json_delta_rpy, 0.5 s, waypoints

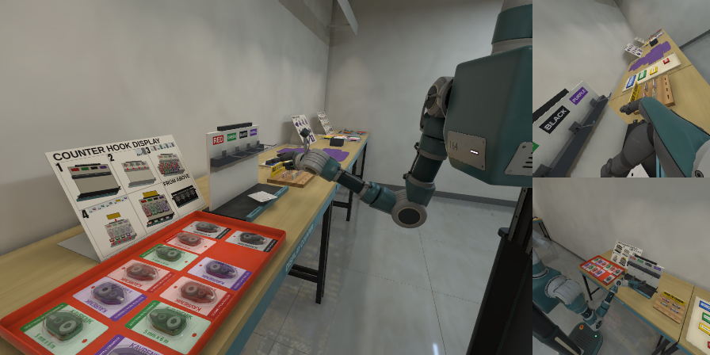R 543 -433 172, 94 -25 -24, -26 -97 0, 96, tips 15 -12 123, 24 102 126, 6 106 126, -10 41 66, -21 39 60. Base. Camera 400 585 400, 16 -94 -28, -98 -18 2

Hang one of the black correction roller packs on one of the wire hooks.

{"arm": {"position": {"x": -4.0, "y": 12.8, "z": -5.1}, "rotation": {"roll": -8.6, "pitch": 9.0, "yaw": 5.6}, "grip": 0.79, "thumb": {"thumb_x": -1.0, "thumb_y": 17.4, "thumb_z": 1.4}, "index": {"index_x": -0.1, "index_y": -9.1, "index_z": -0.7}, "middle": {"middle_x": 0.0, "middle_y": -11.8, "middle_z": -1.0}, "ring": {"ring_x": -0.1, "ring_y": 0.0, "ring_z": 0.1}, "little": {"little_x": 0.3, "little_y": 0.1, "little_z": 0.1}}, "base": {"forward": 0.0, "left": -0.1, "turn_left": 0.0}}
